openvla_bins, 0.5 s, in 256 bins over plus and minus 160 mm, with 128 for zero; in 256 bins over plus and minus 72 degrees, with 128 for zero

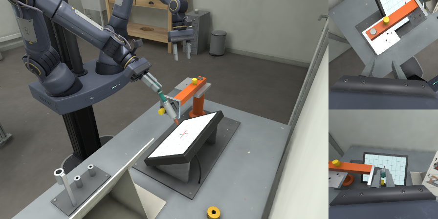R -27 -82 845, 73 68 -2, -43 43 -79, 11. L 85 -245 1075, 10 95 28, -96 17 -23, 50. Base. Camera 690, -1 -82 -57

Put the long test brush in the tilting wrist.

141 151 133 128 128 128 0 128 128 128 128 128 128 116 128 128 128
